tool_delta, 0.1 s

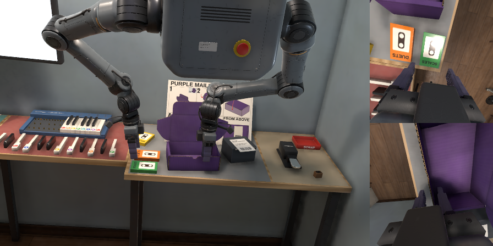R 144 764 1370, 0 100 0, -10 0 99, 32. L -147 747 1350, 14 99 0, 1 0 -100, 81. Base. Camera 835, 3 41 91, 100 -8 0

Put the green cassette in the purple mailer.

R486509467500503500500 L521497506500500500500 B500500500
